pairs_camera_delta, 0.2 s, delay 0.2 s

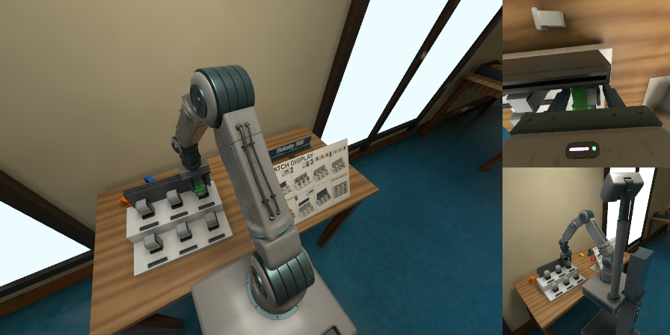R -216 78 795, 6 73 68, 92 -30 24, 62. Base. Camera 788, 0 -67 -74

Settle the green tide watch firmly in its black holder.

position x=+1 y=+5 z=+6 rotation rx=+0.1 ry=-0.1 rz=+0.1 | base forward=+0 left=+0 turn_left=+0.0
